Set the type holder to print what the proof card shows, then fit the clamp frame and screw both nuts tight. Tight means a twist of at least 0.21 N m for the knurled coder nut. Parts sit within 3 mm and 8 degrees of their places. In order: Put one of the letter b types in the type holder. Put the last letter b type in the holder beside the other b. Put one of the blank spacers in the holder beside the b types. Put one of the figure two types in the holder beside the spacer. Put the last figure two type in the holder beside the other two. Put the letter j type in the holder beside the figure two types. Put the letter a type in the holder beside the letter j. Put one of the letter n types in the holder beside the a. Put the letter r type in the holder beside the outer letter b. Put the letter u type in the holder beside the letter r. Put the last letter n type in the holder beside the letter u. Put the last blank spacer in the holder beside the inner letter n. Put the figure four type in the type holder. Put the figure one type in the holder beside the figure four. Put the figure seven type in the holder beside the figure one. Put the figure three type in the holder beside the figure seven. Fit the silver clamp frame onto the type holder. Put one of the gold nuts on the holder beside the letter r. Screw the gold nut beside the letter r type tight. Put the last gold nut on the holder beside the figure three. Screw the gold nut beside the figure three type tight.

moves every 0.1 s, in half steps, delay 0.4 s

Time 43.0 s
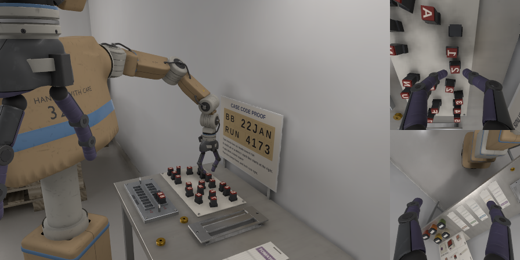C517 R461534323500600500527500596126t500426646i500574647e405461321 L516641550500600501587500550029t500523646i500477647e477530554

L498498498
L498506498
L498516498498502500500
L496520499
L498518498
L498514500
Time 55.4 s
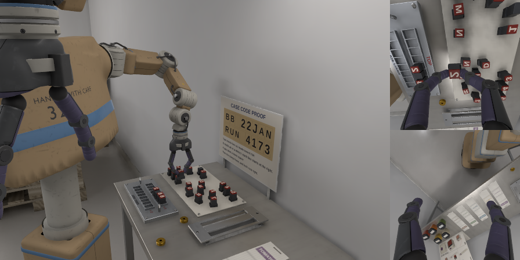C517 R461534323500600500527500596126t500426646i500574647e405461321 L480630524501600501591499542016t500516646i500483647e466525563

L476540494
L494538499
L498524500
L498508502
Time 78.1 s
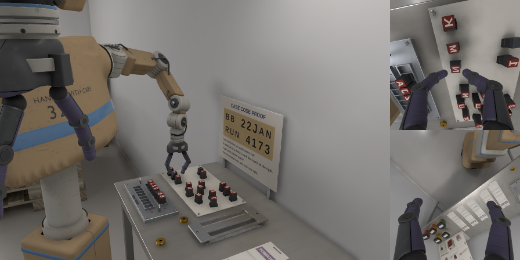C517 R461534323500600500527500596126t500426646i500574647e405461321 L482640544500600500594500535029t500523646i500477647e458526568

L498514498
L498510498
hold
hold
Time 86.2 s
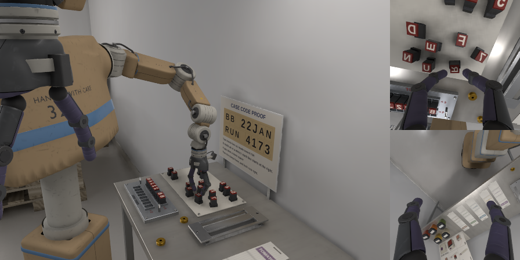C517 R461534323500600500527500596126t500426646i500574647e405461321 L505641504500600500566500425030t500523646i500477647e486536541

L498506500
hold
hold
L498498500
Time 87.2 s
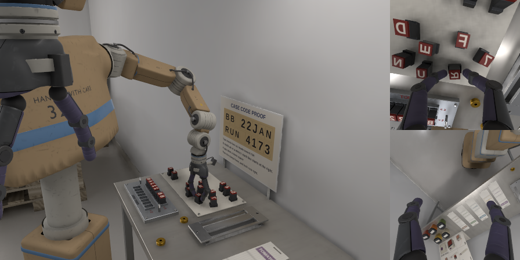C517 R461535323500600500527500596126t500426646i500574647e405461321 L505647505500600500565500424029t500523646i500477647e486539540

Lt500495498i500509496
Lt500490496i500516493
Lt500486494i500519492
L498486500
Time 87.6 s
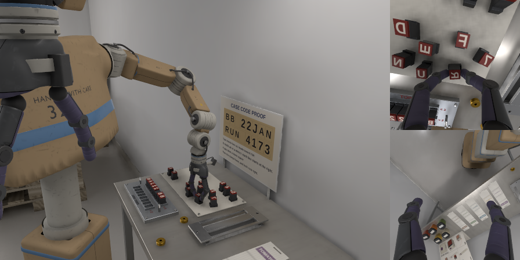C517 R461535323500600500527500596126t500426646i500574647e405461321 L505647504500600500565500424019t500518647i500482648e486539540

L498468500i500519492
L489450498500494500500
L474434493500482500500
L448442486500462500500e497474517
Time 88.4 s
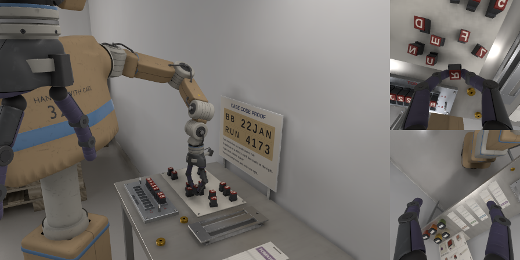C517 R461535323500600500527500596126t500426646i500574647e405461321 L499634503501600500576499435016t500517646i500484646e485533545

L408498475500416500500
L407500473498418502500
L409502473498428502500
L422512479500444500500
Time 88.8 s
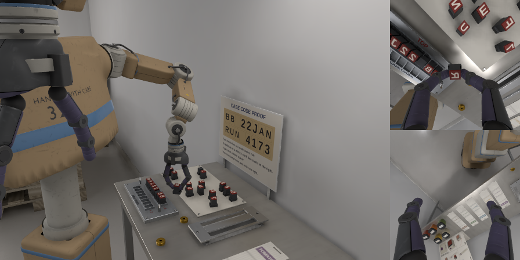C517 R461534323500600500527500596126t500426646i500574647e405461321 L479633497501600500599499487016t500517646i500484646e484537543

L451528487502468500500
L474532493500484502500e493524485
L489526498
L498516500
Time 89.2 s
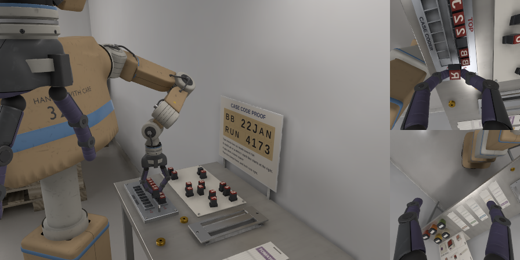C517 R461535323500600500527500596126t500426646i500574647e405461321 L461634491501600500592499539016t500517646i500484646e486547534

hold
hold
L498498500
hold
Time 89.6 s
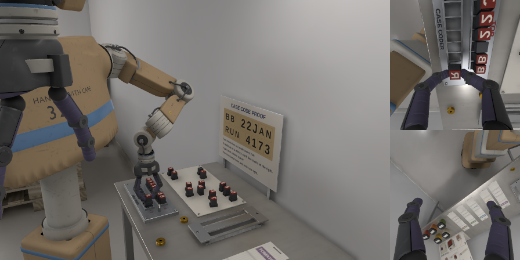C517 R461535323500600500527500596126t500426646i500574647e405461321 L458640490500600500589500545016t500517646i500484646e485551533

hold
hold
hold
hold
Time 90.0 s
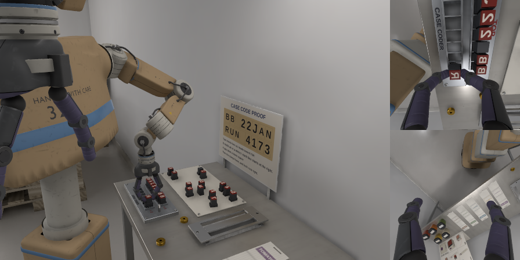C517 R461535323500600500527500596126t500426646i500574647e405461321 L458641490500600500589500545016t500517646i500484646e484551533

hold
hold
hold
L498498502
hold
L498500502
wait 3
L498498500502500498500
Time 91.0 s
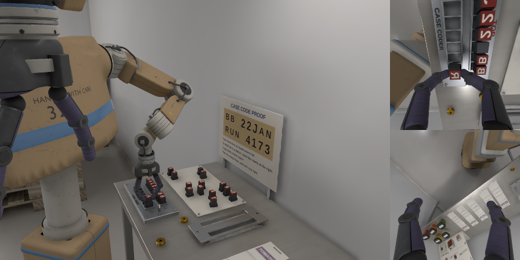C517 R461535323500600500527500596126t500426646i500574647e405461321 L458641490500600500589500545016t500517646i500484646e484551534

L498500500
L498504500502500500500
L498506500
L498506500
L498508500
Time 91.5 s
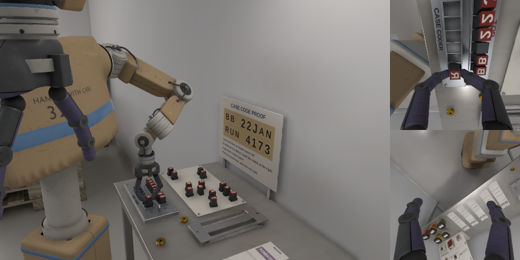C517 R461535323500600500527500596126t500426646i500574647e405461321 L458641490501600501589499545016t500517646i500484646e484552533

L498508500
L498506500
hold
L498500502
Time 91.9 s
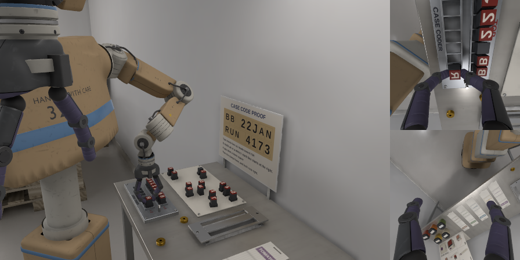C517 R461535323500600500527500596126t500426646i500574647e405461321 L458643490500600501589499545016t500517645i500484646e484553532

hold
hold
Lt500490496i500514495
Lt500497499i500505499
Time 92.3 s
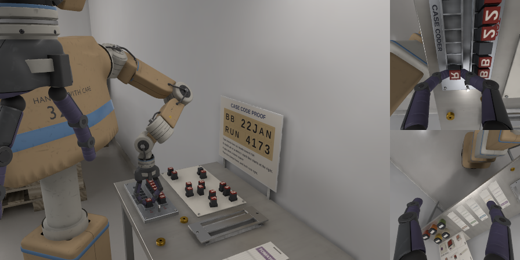C517 R461535323500600500527500596126t500426646i500574647e405461321 L458644490500600501589499545016t500517645i500484646e483553533

Lt500501500i500499500
Lt500503500i500497500
Lt500505500i500496500
hold
Lt500502500i500497500
Lt500501500
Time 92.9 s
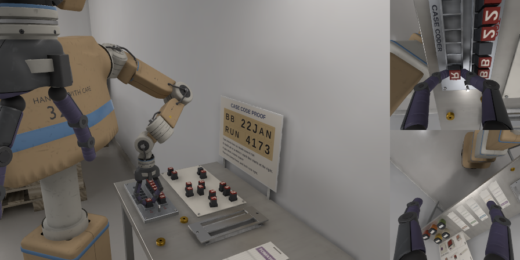C517 R461535323500600500527500596126t500426646i500574647e405461321 L458644490500600501589499545019t500518646i500482647e483553533

L498494500
L498472500i500499500
L505452503
L531456522
L557474544500498500500
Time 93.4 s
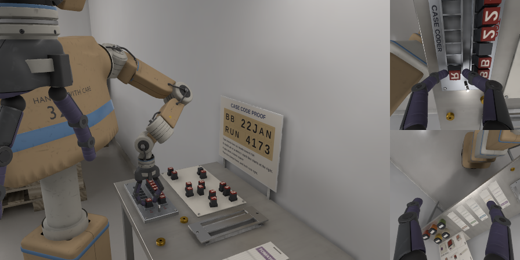C517 R461535323500600500527500596126t500426646i500574647e405461321 L458644490500600501589499545027t500523646i500478647e483553533

L574486557
L581494560498496500500
L583498559
L583498557500496500500
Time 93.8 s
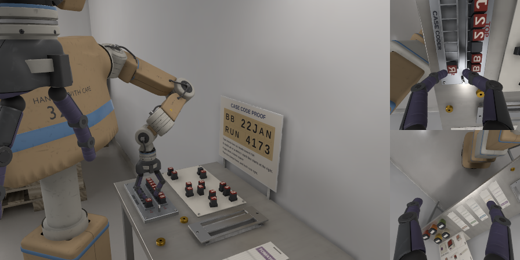C517 R461535323500600500527500596126t500426646i500574647e405461321 L461637492501600501589499545029t500523646i500477647e485548535

L576498554500496500500
L567500548500496498500
L552508537
L538514527e506496497
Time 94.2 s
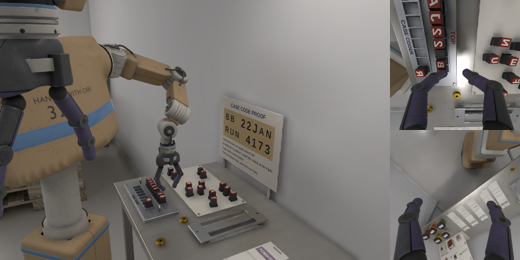C517 R461534323500600500527500596126t500426646i500574647e405461321 L480636507500600500588500548029t500523646i500477647e477536552

L519516515
L505514505
L498510500
hold
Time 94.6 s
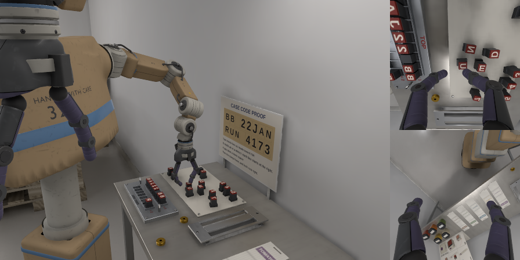C517 R461534323500600500527500596126t500426646i500574647e405461321 L494637516500600500587500550029t500523646i500477647e476533554

hold
hold
hold
hold
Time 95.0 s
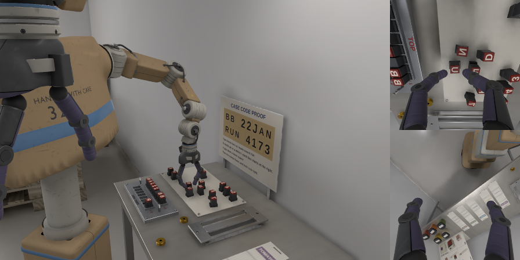C517 R461534323500600500527500596126t500426646i500574647e405461321 L496641517500600500587500550029t500523646i500477647e476534554

L498496498
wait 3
L498506500
L498516500500502500500
L496522501
L498520498
L498514500
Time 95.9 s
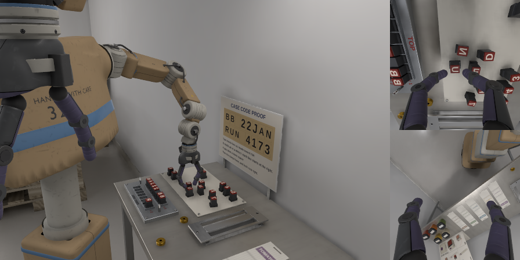C517 R461534323500600500527500596126t500426646i500574647e405461321 L496641517500600500587499550029t500523646i500477647e476535553

L498510498
hold
hold
hold
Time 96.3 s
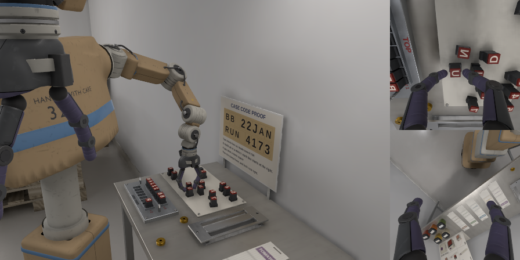C517 R461534323500600500527500596126t500426646i500574647e405461321 L496645517500600500587500549029t500523646i500477647e477537552

Lt500496500i500505500
hold
Lt500496500i500505500
Lt500496500i500505500
Lt500496500i500505500
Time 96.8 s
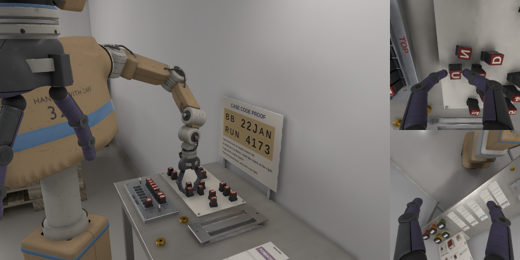C517 R461534323500600500527500596126t500426646i500574647e405461321 L495647517500600500587500549029t500523646i500477647e477538552

Lt500498499i500504498
L498498500t500494497i500512495
Lt500489495i500518492
L498488500t500487495i500518492
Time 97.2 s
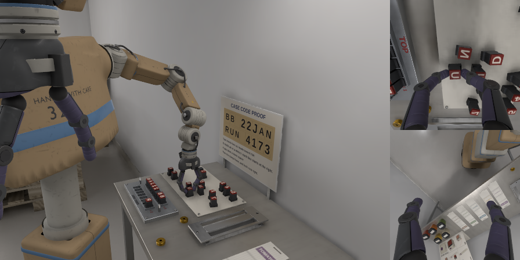C517 R461534323500600500527500596126t500426646i500574647e405461321 L496647517500600500587500549019t500518646i500482647e477538552

L498472500i500518492
L493454497i500518493
L484436493
L464440483
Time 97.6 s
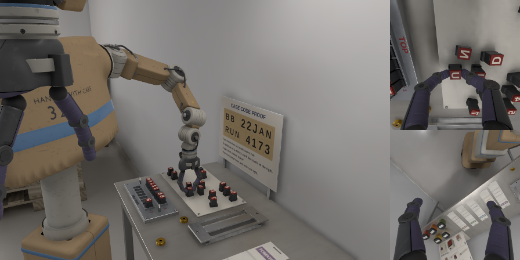C517 R461535323500600500527500596126t500426646i500574647e405461321 L496646517500600500587500549016t500517645i500484646e477537552

L434464466500502502500
L414486456
L405494451500504500500
L405496451
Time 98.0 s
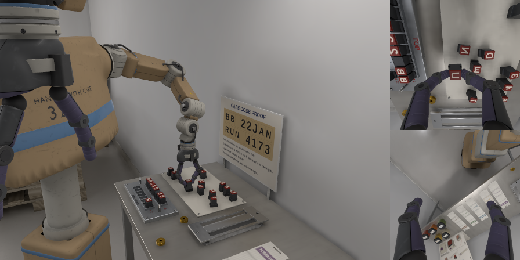C517 R461534323500600500527500596126t500426646i500574647e405461321 L492635515501600500587499549016t500517645i500484646e475532556

L405498451e530534455
L414500456498502502500
L423504460
L439514469500502502500
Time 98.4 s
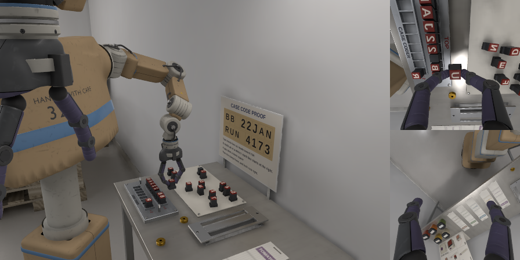C517 R461534323500600500527500596126t500426646i500574647e405461321 L475633506501600500588499547016t500517645i500484646e476535554

L464528483
L482532493
L494526499
L498514500
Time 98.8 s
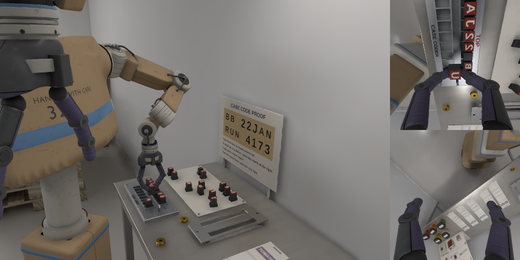C517 R461535323500600500527500596126t500426646i500574647e405461321 L457635496500600500589500546016t500517645i500484646e483546540

L498504502
hold
L498498500
hold
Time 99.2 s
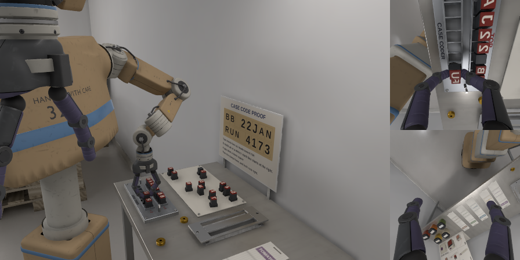C517 R461535323500600500527500596126t500426646i500574647e405461321 L455640495500600500589500545016t500517645i500484646e481550539

hold
L498500498502500498500
L500502498502498498500
L500504500
L498506500500500500500
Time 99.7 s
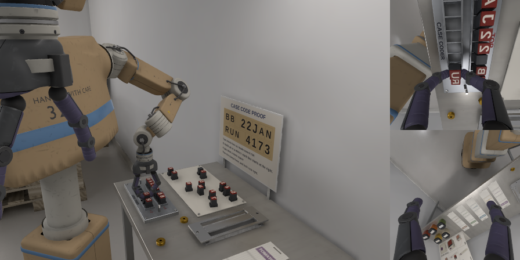C517 R461535323500600500527500596126t500426646i500574647e405461321 L455641495500600500589500545016t500517645i500484646e480550540

L498508500
L498508500
L498506500
L498504500
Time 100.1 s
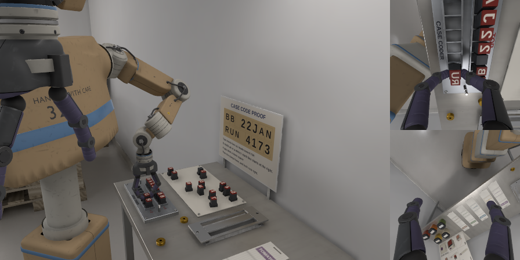C517 R461535323500600500527500596126t500426646i500574647e405461321 L455642495500600501589499546016t500517645i500484646e480551539

hold
hold
hold
Lt500494498i500509497
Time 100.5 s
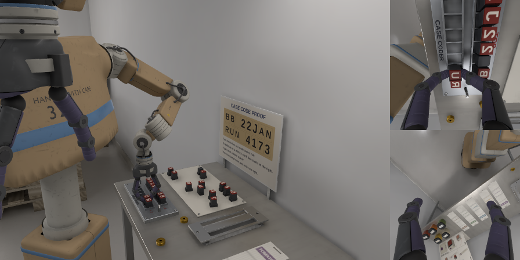C517 R461535323500600500527500596126t500426646i500574647e405461321 L455644495500600501589499546016t500517645i500484646e480552539

Lt500501500i500501500
Lt500502500i500498500
Lt500504500i500496500
Li500496500
Li500496500
Lt500501500
Lt500501500i500498500
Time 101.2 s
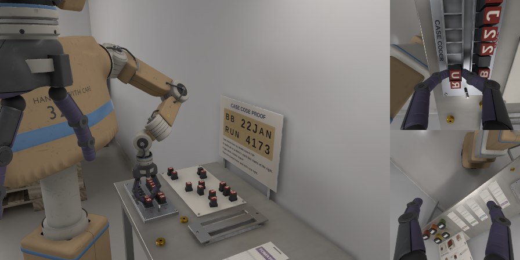C517 R461535323500600500527500596126t500426646i500574647e405461321 L455644495500600501589499546021t500520646i500482647e480552539

L498484500
L498456500
L517450515500502500500
L549468543500504500500t500501500
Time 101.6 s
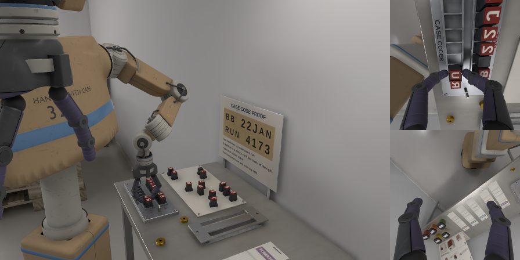C517 R461535323500600500527500596126t500426646i500574647e405461321 L455644495500600501589499546027t500522646i500478647e480552539

L572484563500506500500
L581492570500510500500
L588496572500510500500
L585498571498510500500
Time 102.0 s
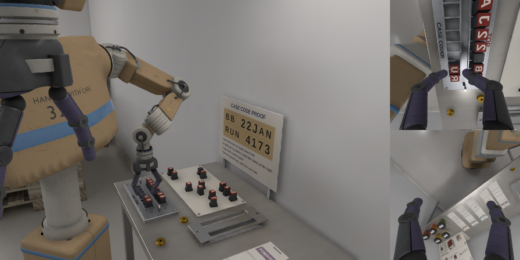C517 R461535323500600500527500596126t500426646i500574647e405461321 L458637497500600501589499545029t500523646i500477647e480545545

L583498567498510500500
L573498561500510498500
L563502551500508498500
L549510541
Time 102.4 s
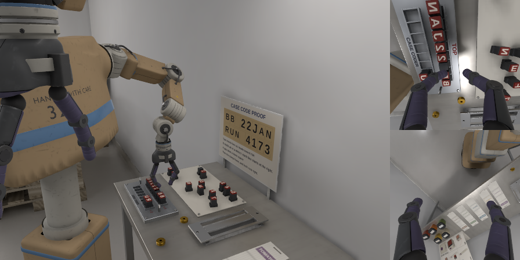C517 R461534323500600500527500596126t500426646i500574647e405461321 L476636513500600501592500539030t500524646i500477647e471534558

L532516526502502500500e513500491
L513518512
L502512502
L496504501500502498500
